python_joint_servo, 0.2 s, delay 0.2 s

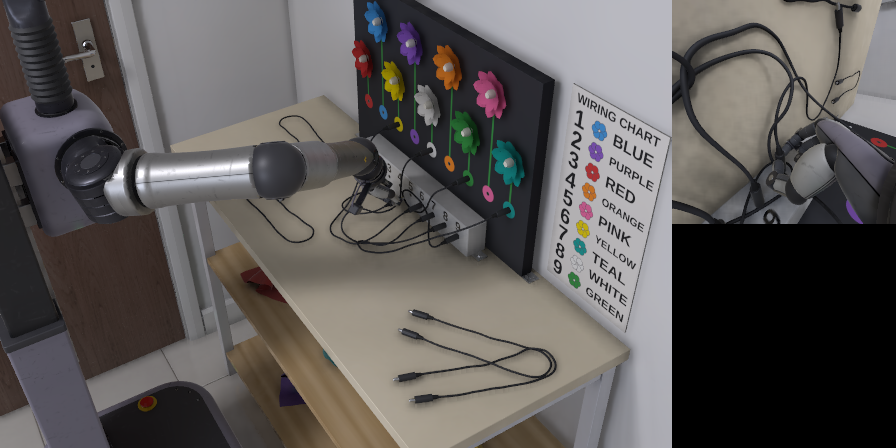R joints 104 42 51 87 -83 -25 -67, 616 -155 30, 63 -29 -72, 0 93 -37, 3, tips 15 27 90, 15 47 92, 6 38 52, -8 36 46. Torso joints 724. Base. Camera -91 -1270 1013, 36 70 -62, 87 -49 -6
arm.servo_j([1.822, 0.725, 0.883, 1.513, -1.444, -0.436, -1.168])
arm.gripper.move(0.003)
arm.move_thumb(0.015, 0.027, 0.090)
arm.move_index(0.015, 0.047, 0.092)
arm.move_middle(0.006, 0.038, 0.052)
arm.move_ring(-0.008, 0.036, 0.046)
torso.move(0.724)
base.move(0.000, 0.000, 0.000)

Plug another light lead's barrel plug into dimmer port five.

arm.servo_j([1.803, 0.712, 0.895, 1.482, -1.419, -0.438, -1.197])
arm.gripper.move(0.000)
arm.move_thumb(0.015, 0.033, 0.088)
arm.move_index(0.016, 0.041, 0.089)
